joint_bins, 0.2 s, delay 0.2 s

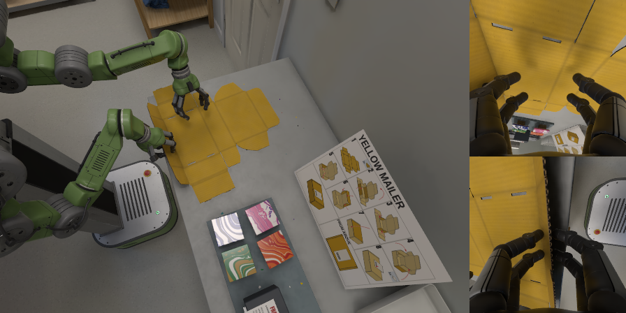R joints -36 -35 42 109 34 -125 -105, 362 -51 39, 31 0 -95, -95 -2 -31, 11, tips 18 -13 146, 18 14 146, -18 12 146, -18 -13 146. L joints -6 -20 86 34 62 -116 -116, 504 56 70, 3 -40 -92, 96 26 -8, 78, tips 19 45 147, 18 -49 146, -18 -41 147, -18 41 147. Torso joints 693. Base. Camera 447 -481 885, 16 34 -93, 93 -36 3

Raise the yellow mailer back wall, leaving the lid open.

128 128 128 128 128 128 128 26 128 128 128 128 128 128 128 128 128 128 128 128 146 135 129 117 135 135 160 134 128 128 128 128 128 128 128 128 128 128 128 128 128 128 128 128
